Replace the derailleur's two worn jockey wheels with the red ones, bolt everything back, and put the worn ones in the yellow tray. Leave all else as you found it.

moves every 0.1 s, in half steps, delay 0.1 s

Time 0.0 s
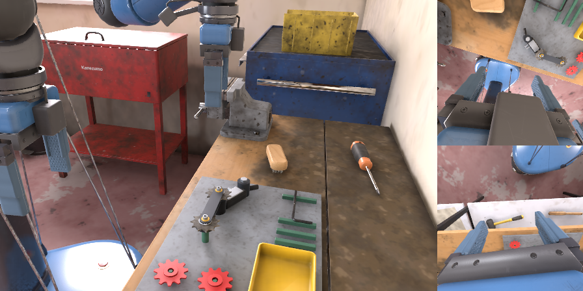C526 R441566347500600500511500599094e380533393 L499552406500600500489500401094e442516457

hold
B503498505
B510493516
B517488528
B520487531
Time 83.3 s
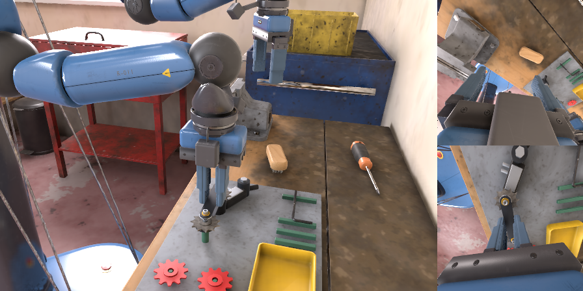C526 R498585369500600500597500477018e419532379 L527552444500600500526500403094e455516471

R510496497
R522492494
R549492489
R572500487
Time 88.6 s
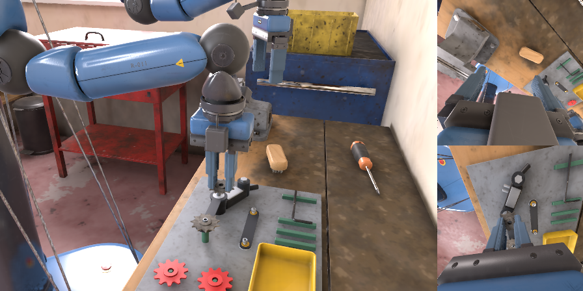C526 R503582376501600500597500477020e422531381 L526552444500600500526500403094e455516471

R552508420
R557514409
R556512410
R554512411
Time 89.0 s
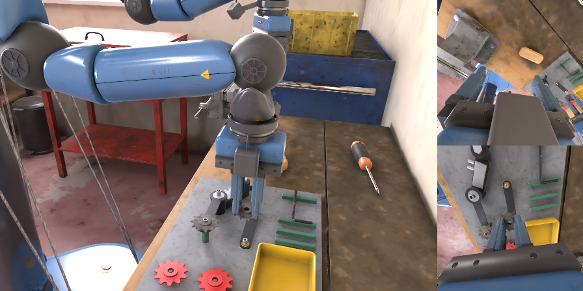C526 R514584359500600501597500476020e434527375 L527552444500600500526500403094e455516471

R551510418
R540508434
R528506453
R515502475
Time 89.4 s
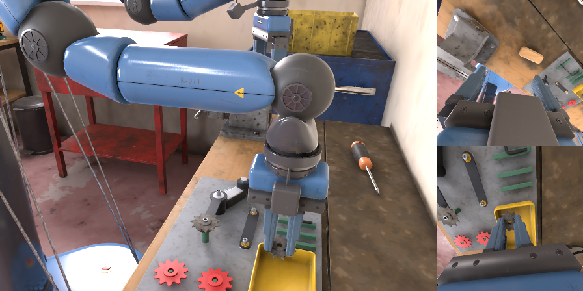C526 R524586342500600501597500477020e447520367 L527552444500600500526500403094e455516471

hold
hold
hold
hold
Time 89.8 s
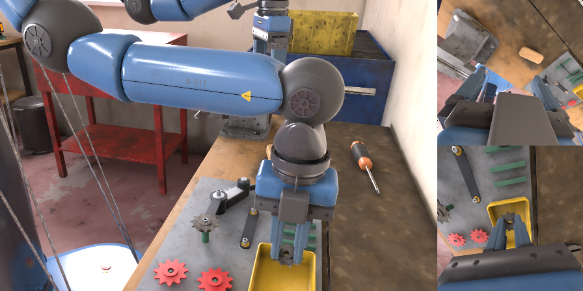C526 R525586340500600500597500477020e449518365 L527552444500600500526500403094e455516471

hold
R500514500
R500526500
R500532500
R500534500
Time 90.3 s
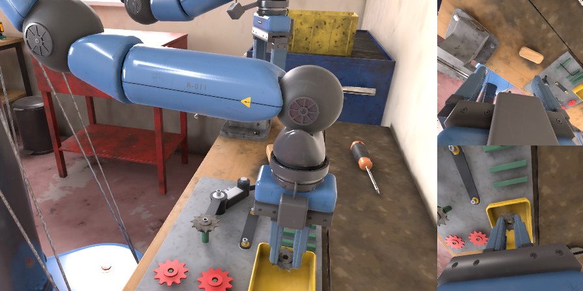C526 R525589340500600500597500477020e450518365 L527552444500600500526500403094e455516471

R500526500
R500512500500502500510
R500502500500502500506
hold
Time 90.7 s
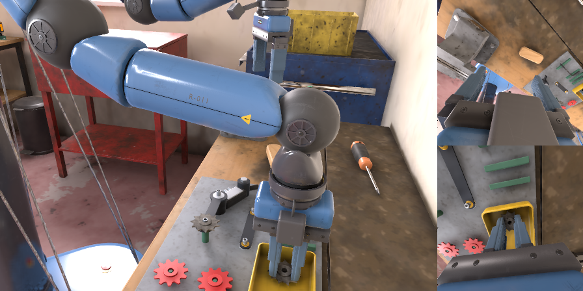C526 R525595340500600500597500476020e451517365 L527552444500600500526500403094e455516471

hold
hold
hold
hold
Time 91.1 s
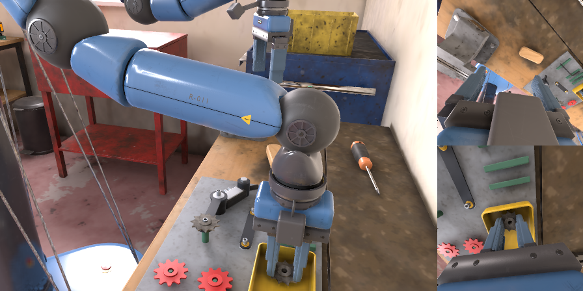C526 R525595340500600500597500476026e451517365 L527552444500600500526500403094e455516471

hold
R498486501
R496470500500500500503
R481462500
R461462498
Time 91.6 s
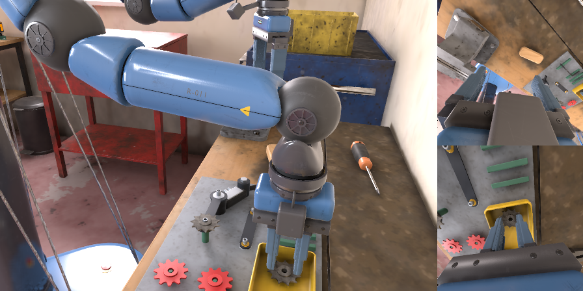C526 R524591340500600500597500476026e450517365 L527552444500600500526500403094e455516471

R435480497
R414500496
R402510496
R404510495
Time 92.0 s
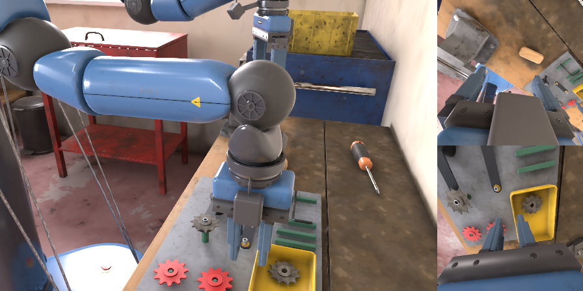C526 R509588340501600500597500476029e437525368 L527552444500600500526500403094e455516471

R406510496
R412508497
R429508498
R451506499
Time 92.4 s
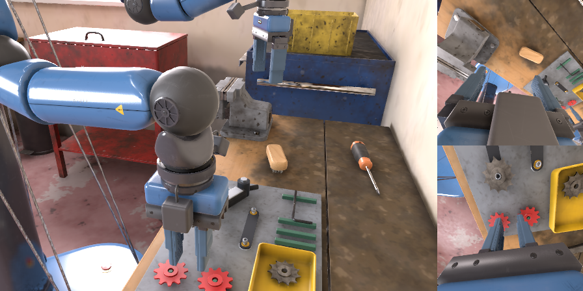C526 R489589339501600500597500476029e419531373 L527552444500600500526500403094e455516471

R474502499
hold
hold
hold
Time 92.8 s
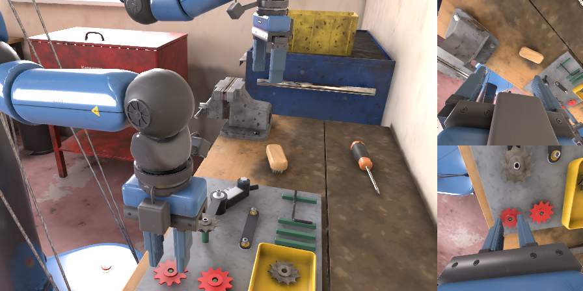C526 R484590339500600500597500476029e413532375 L527552444500600500526500403094e455516471

R500500500
hold
R500508500
R500514500
R500516500
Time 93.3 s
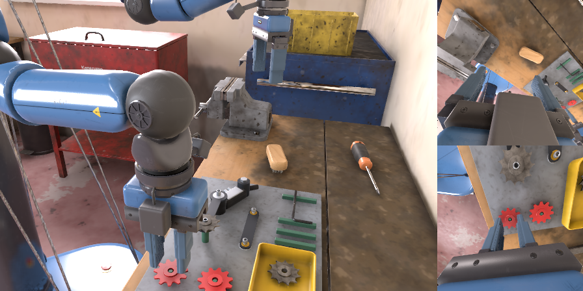C526 R485591339500600500597500476029e414532375 L527552444500600500526500403094e455516471

R500514500
R500510500
R500504500
hold
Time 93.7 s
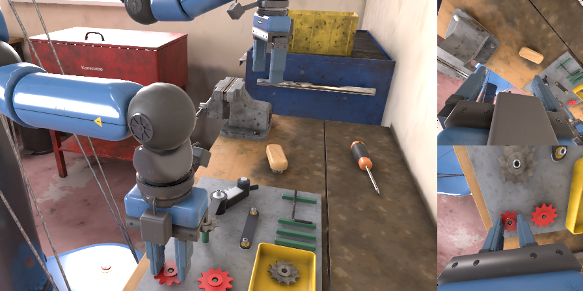C526 R485594339500600500597500476029e414532375 L527552444500600500526500403094e455516471

R500502500500500500471
hold
hold
hold
hold
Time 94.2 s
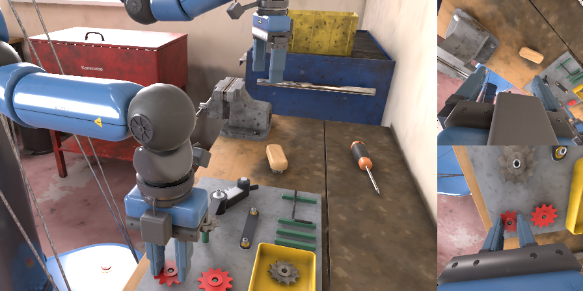C526 R485594339500600500597500476023e414532375 L526552444500600500526500403094e455516471

hold
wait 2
R498496501
R498486501
R501460502
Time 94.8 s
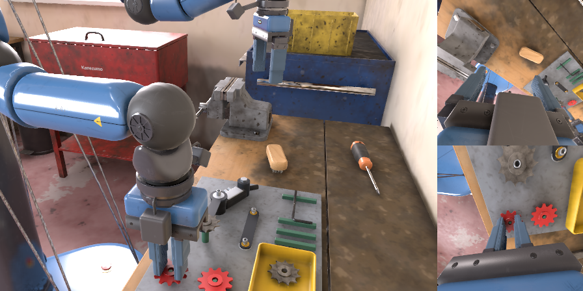C526 R484593339500600500597500476020e414532375 L527552444500600500526500403094e455516471

R504440507
R516446537
R531466570
R538482587
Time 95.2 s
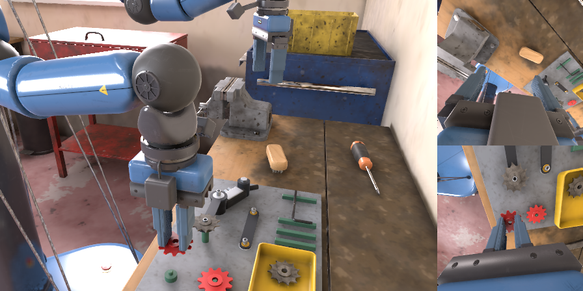C526 R487583344500600500597500476020e414532376 L526552444500600500526500403094e455516471

R541492592
R540496593
R537496588
R530496569
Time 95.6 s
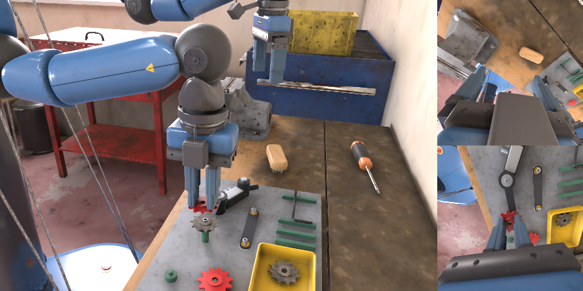C526 R496581364500600500597500476020e417532378 L527552444500600500526500403094e455516471

R520498549500500500500
R511500526
hold
R500498500
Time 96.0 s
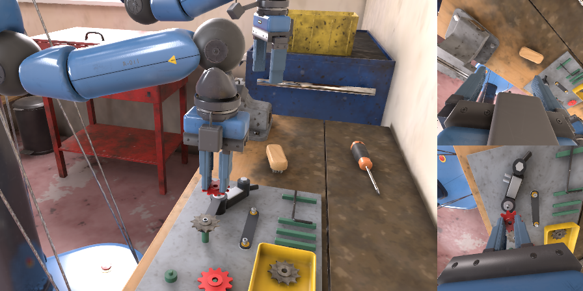C526 R500581373500600500597500476020e420531380 L527552444500600500526500403094e455516471

hold
hold
hold
R502504508
R503510517
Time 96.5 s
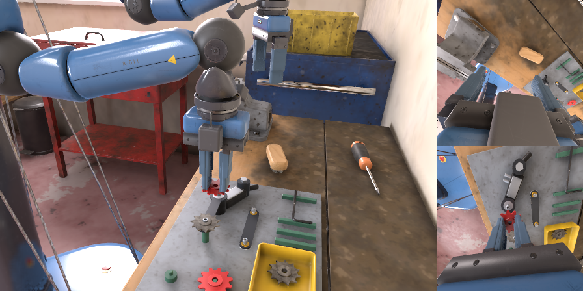C526 R500581373500600500597500476020e420531380 L527552444500600500526500403094e455516471

R505514523
R507518526
R506514517
R502510508
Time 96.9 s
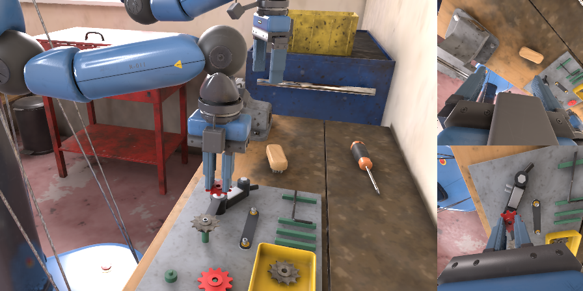C526 R501584378500600500597500476020e421531381 L527552444500600500526500403094e455516471

R499506503
R498504501
hold
hold
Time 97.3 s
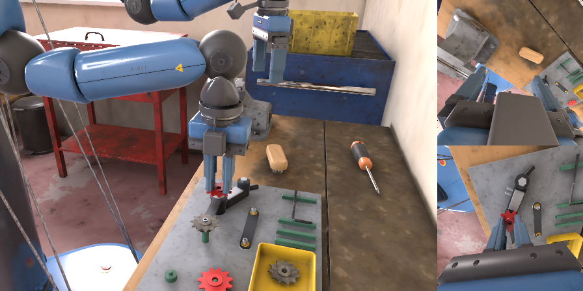C526 R501585379500600500597500476020e421531381 L527552444500600500526500403094e455516471

R500500500
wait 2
R499502498
hold
R500506500
R500508500
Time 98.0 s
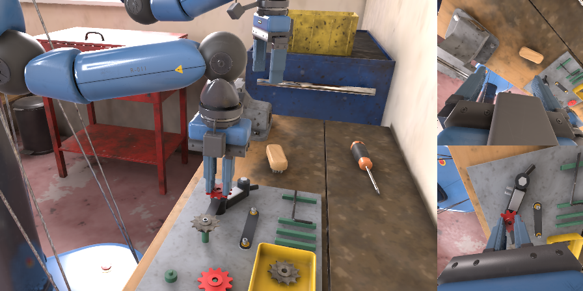C526 R501586379500600500597500476020e421531381 L527552444500600500526500403094e455516471

R500506500
R500504500500500500510
hold
hold
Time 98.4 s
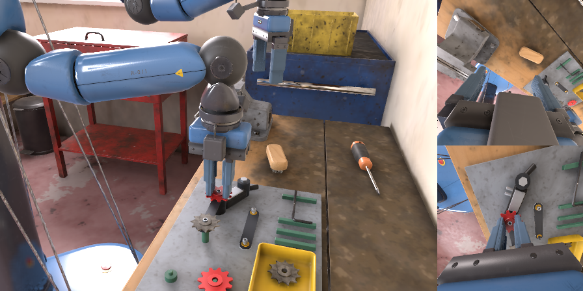C526 R501587379500600500597500476020e421531381 L527552444500600500526500403094e455516471

hold
hold
hold
R498490501
R498480497
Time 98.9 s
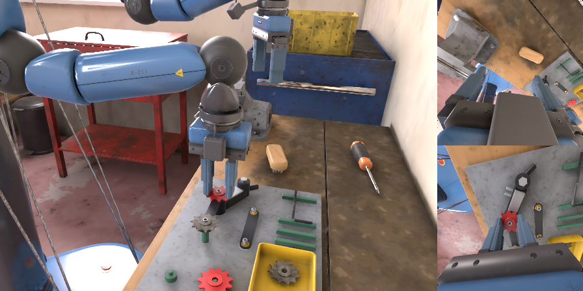C526 R501587379500600500597500476030e421531381 L527552444500600500526500403094e455516471

R493478474
R488484449
R482492431
R480498424
